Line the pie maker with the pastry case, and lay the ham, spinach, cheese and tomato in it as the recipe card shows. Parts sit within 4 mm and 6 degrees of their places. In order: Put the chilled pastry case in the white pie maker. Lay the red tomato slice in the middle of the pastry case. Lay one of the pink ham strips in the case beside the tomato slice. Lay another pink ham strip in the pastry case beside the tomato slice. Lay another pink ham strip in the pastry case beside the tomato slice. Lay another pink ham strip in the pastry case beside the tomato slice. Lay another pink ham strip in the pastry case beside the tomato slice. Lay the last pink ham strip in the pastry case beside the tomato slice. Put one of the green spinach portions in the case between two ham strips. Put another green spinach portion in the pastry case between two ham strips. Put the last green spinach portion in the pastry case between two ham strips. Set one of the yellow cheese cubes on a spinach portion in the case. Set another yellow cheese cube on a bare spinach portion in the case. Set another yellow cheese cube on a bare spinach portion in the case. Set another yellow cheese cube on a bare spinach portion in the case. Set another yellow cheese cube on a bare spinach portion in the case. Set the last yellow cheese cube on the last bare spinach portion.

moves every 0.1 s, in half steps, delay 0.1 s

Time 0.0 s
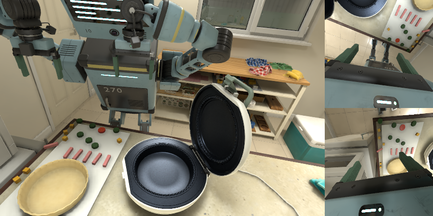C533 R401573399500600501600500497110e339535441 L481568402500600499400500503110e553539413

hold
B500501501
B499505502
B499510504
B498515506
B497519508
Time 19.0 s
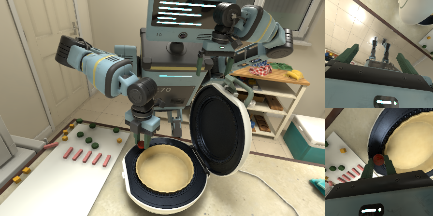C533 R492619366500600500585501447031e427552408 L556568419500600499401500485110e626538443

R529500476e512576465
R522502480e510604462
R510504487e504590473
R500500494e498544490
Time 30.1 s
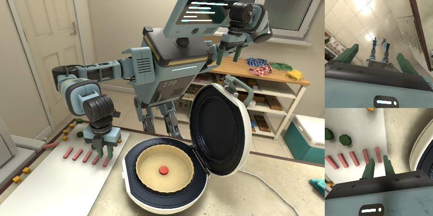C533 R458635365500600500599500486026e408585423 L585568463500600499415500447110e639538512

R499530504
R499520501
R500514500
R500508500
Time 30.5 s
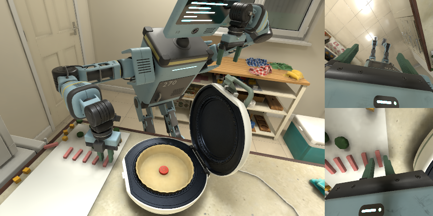C533 R458640366500600500599500486026e408586423 L585568463500600499415500447110e639538512

hold
R500500500
R500500500500500500484
hold
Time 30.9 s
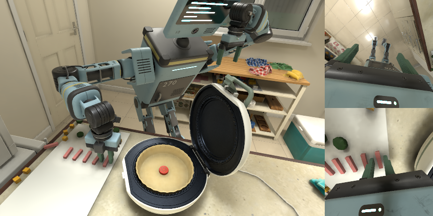C533 R458641366500600500599500486026e408586423 L585568463500600499415500447110e639538512

hold
hold
R500496500
R500476500
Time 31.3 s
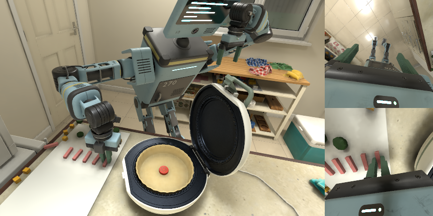C533 R458641366500600500599500486011e408586423 L585568463500600499415500447110e639538512

R506452500
R518430498500494500500
R533422498500488500500e518484476
R555428495500482500500e532480464
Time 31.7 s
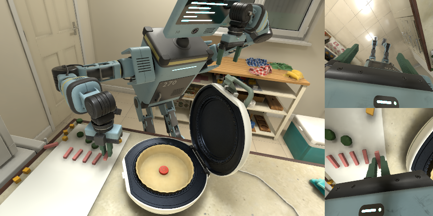C533 R462628365500600500600500490011e410583421 L585568463500600499415500447110e639538512

R576446494500476500500e545476454
R592466492500474500500
R599484493500474500500
R600494492500472500500
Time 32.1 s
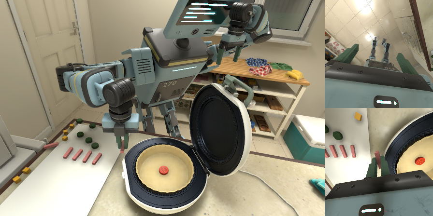C533 R478619364500600500600500506011e418579414 L585568463500600499415500447110e639538512

R599498493500472500500
R595500492500476500500
R588500493500480500500e569486464
R571500494500486500500e552494475
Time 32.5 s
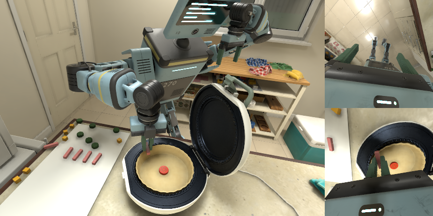C533 R501619362499600500596500527011e436573402 L585568463500600499415500447110e639538512

R549500495
R524500498
hold
R500500500
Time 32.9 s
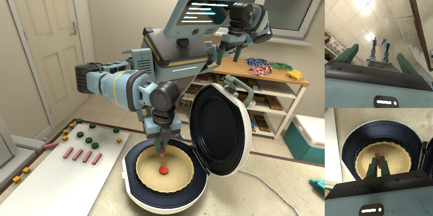C533 R508619362499600500596500530011e442572400 L585568463500600499415500447110e639539512

hold
R500504500
R500520500
R500538500500498500500
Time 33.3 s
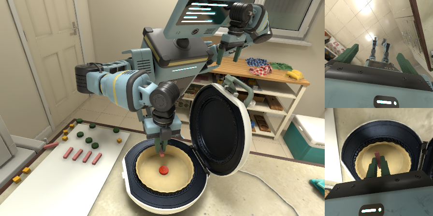C533 R508620362500600500596500530011e442572400 L585568463500600499415500447110e639539512

R500542500
R500538500
R501530499
R500524500
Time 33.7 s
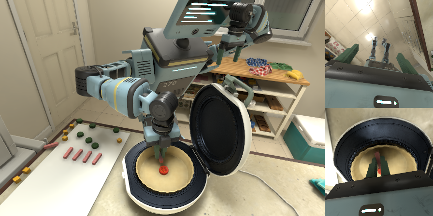C533 R508628362499600500595500530011e441574400 L585568462500600499415500447110e639539512

R500514500
R500508500
hold
hold
R500502500500500500508
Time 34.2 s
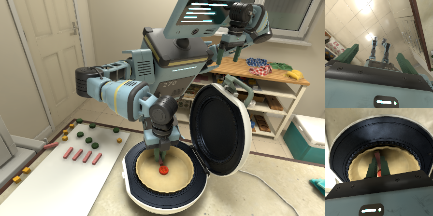C533 R508631362500600500595500530011e441575400 L585568463500600499415500447110e639539512

hold
hold
hold
R500484500
